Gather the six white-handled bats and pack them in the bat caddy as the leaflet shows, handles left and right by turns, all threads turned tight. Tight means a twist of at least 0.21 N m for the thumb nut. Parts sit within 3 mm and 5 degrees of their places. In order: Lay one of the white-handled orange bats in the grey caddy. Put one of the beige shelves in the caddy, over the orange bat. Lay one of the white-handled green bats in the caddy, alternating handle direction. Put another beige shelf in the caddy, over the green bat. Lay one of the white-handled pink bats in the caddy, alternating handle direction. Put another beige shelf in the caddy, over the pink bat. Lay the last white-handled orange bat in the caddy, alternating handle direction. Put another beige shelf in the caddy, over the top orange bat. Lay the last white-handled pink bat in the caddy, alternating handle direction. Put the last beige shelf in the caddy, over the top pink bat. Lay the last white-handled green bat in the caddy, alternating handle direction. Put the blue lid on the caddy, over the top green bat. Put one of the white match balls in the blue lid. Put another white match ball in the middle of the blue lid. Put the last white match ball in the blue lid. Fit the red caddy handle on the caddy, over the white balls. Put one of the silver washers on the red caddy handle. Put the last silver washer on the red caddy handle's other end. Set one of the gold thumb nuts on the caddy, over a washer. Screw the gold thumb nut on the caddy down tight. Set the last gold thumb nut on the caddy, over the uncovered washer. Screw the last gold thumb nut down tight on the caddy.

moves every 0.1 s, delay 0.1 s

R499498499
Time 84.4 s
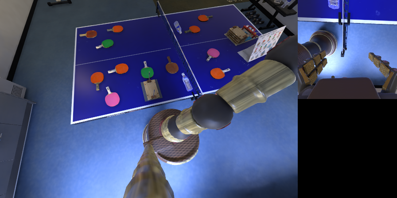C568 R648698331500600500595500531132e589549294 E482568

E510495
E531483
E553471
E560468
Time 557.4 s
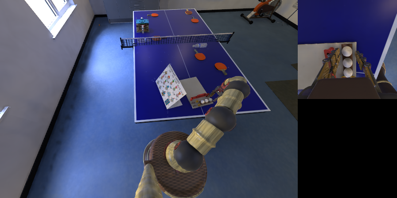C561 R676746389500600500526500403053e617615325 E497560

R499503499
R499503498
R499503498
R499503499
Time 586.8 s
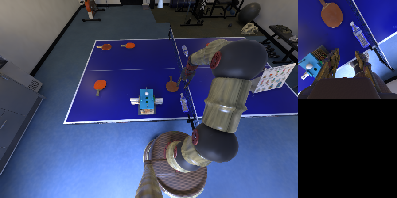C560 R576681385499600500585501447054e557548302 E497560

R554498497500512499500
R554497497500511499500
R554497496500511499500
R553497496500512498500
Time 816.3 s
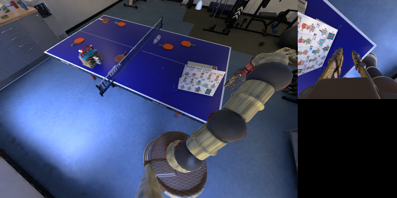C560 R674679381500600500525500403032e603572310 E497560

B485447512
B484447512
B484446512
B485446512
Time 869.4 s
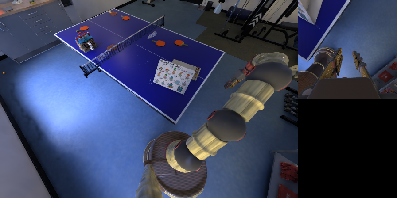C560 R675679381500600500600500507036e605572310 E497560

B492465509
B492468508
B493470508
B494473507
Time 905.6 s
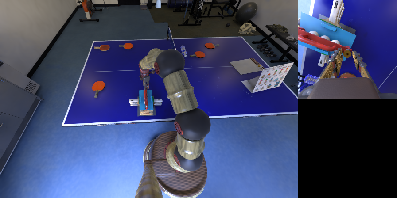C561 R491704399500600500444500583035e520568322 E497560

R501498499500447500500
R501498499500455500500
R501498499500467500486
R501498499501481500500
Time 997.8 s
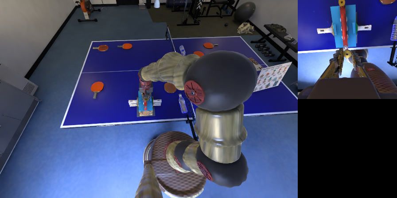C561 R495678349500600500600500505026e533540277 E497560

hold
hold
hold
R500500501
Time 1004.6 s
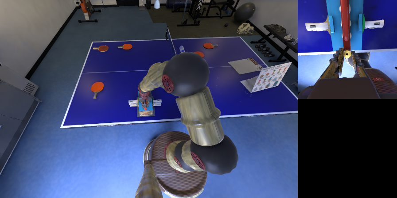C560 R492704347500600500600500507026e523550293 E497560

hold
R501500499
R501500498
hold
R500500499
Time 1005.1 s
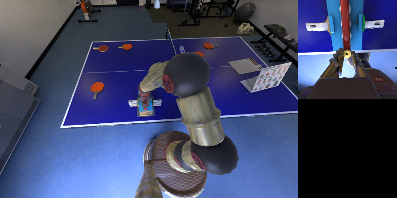C560 R492704347500600500600500507026e523550292 E497560

R500500500
R501500500
hold
R502500499
R502500500
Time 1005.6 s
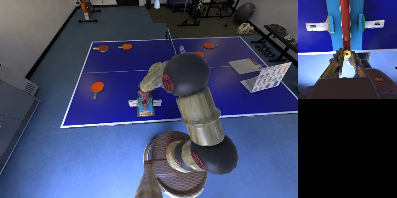C560 R492704347500600500600500507026e523550293 E497560

R502500499
R503500498
R502500498
hold
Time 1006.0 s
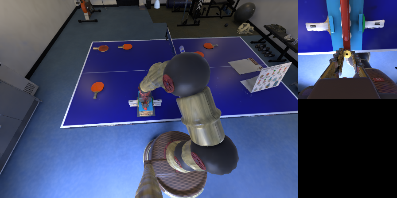C560 R493704347499600500600501507026e524550292 E497560

R501501497
hold
R501500497
R500500497
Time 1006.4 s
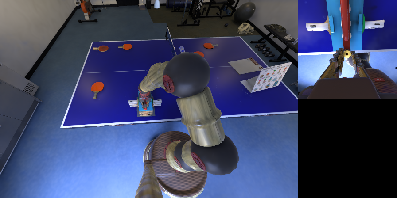C560 R492704347499600501600500507026e523550292 E497560

R499501497
R499501498
R499501499
hold
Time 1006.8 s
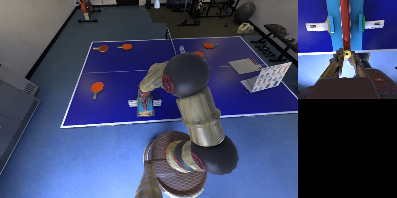C560 R492704347500600501600500507026e523550292 E497560

R498500500
R499500501
R501498499500500500500
hold
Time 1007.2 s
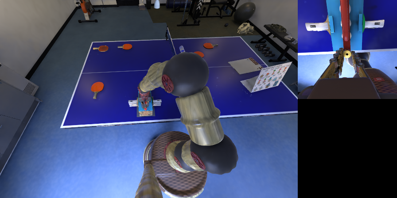C560 R492704347500600500600500506026e522550293 E497560

hold
hold
hold
R500498499500502500500
R500498499500510500500
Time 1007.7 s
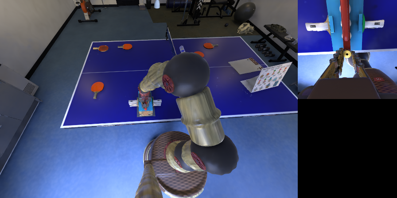C560 R492704347500600500600500506026e523550292 E497560

R500498499500521500500
R501498499500534500500
R501498499500544500500
R501498499500548500500
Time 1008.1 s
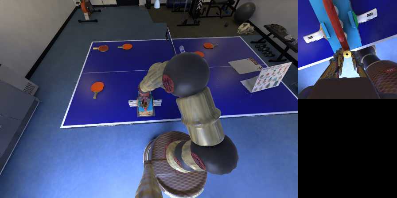C560 R492704347500600500595500468026e523550292 E497560

R501498500500548500500
R501498500500548500500
R501499500500549500500
R501499500500549500500
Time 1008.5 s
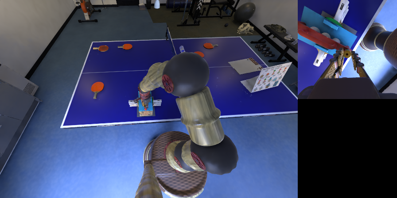C560 R493704347500600500550500413026e523550293 E497560

R501499500501548500500
R501499500501548500500
R502499500500547500500
R502499500500539500500
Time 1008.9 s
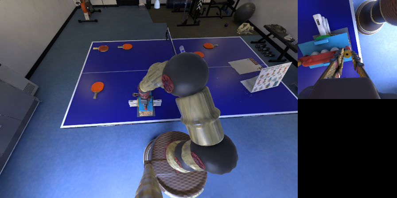C560 R492704347500600500480500402026e523550293 E497560

R502498499501528500500
R502498499501515500500
hold
hold
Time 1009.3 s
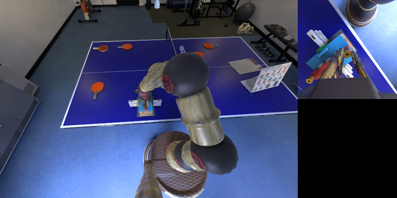C560 R492704347500600500447500415026e524550293 E497560

R501498499500500500500
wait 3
R501498499500500500510
hold
hold
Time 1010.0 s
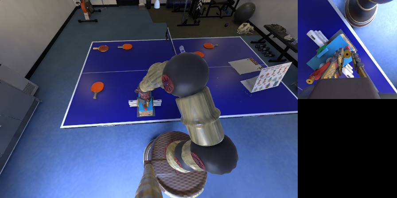C560 R492704347500600500447500415026e523550292 E497560

hold
hold
hold
R501499499500499500500
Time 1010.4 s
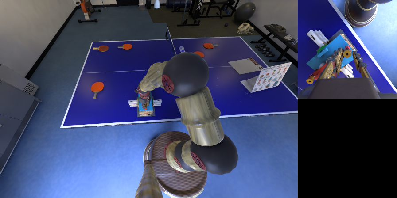C560 R492704347500600500447500415036e523550292 E497560

R502499499500490500500
R502499499501479500500
R502498499501465500500
R502498499500453500500
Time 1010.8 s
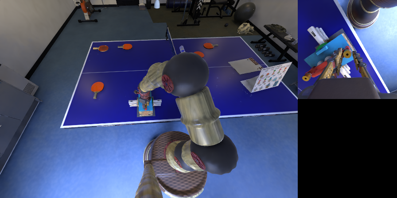C560 R492704347500600500460500408036e523550292 E497560

R501498499500447500500
R501499500500446500500
R501499499500446500500
R501498499500446500500
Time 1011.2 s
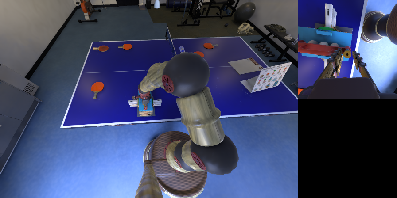C560 R492704347500600501534500406036e523550292 E497560

R501498499500446500500
R501498499500446500500
R501499499500446500500
R501498499500446500500
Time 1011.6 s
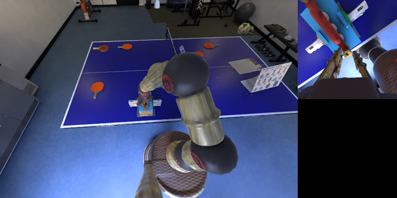C560 R492704347500600500591500460036e523550292 E497560

R501498499500446500500
R501498499501446500500
R502499499501446500500
R502499499500446500500
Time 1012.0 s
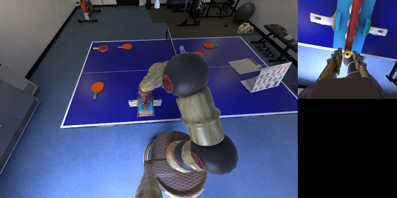C560 R492704347500600500592500538036e523550292 E497560

R501498499500446499500
R501498500500446500500
R501498499500446500500
R501499499500446500500
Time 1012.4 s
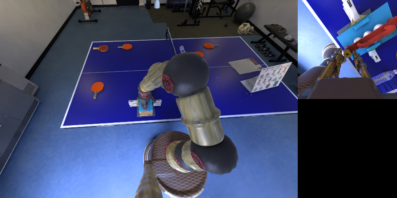C560 R492704347500600500536500593036e523550293 E497560

R501498499501445500500
R501498499501445500500
R501498499500446500500
R501499499500446500500
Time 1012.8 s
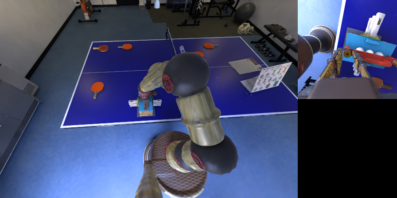C560 R493704347500600500456500590036e523550292 E497560

R501499499500446500500
R501498499500447500500
R501498499500455500500
R501498499501466500486
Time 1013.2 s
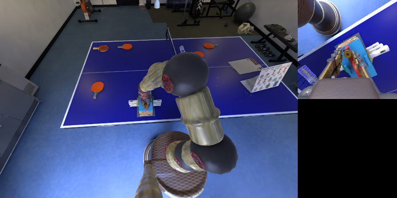C560 R492704347500600500405500531036e523550293 E497560

R501499498501481500500
R501498499500493500500
R501498499
hold
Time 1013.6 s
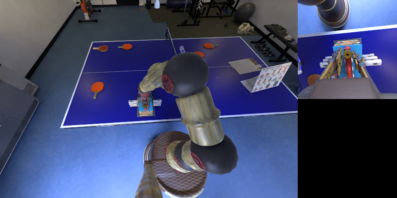C560 R492704347500600500400500498030e523550293 E497560

R502498499500501500492
hold
hold
R502498499500501500504
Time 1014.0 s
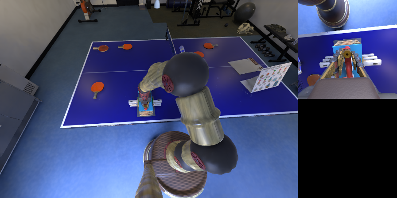C560 R493704347500600500400500498026e523550293 E497560

R502498499500509500500
R502498499500521500500
R502498499500535500500
R502498499500547500500
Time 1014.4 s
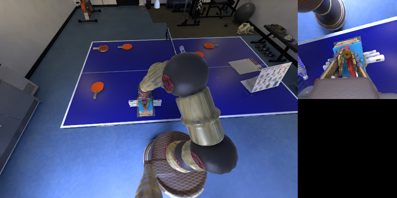C560 R493704347500600500402500519026e524550293 E497560

R502499499500553500500
R502499499500555500500
R502499498500555500500
R502499498500555500500
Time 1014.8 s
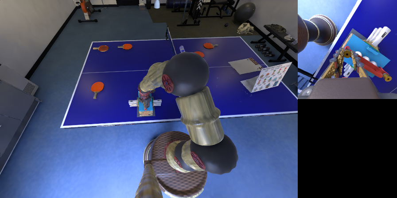C560 R492704347500600500444500583026e523550293 E497560

R502499498500555500500
R501499498500555500500
R501499498500555500500
R501499499500554501500
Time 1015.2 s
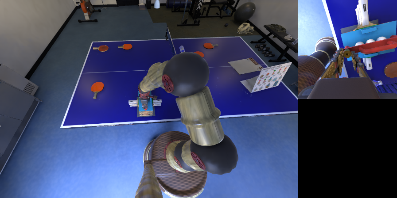C560 R492704347500600500522500598026e523550292 E497560

R501499499500554501500
R501499499500554501500
R501499499500554500500
R501499499500555500500
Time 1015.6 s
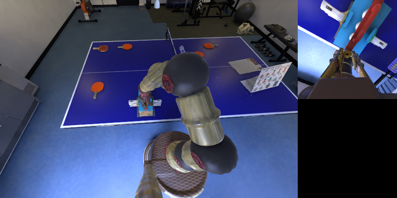C560 R492704347500600500586500552026e523550293 E497560

R501499499500555501500
R501499499500554501500
R501499499500554501500
R501499500500554500500
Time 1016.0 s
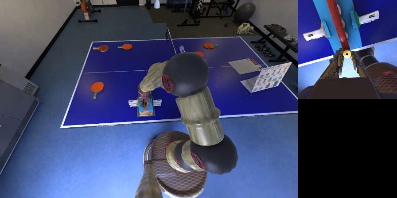C560 R492705347500600500596500473026e523550293 E497560

R501499500500554500500
R501499500501554500500
R502499500501554500500
R502499500500554501500
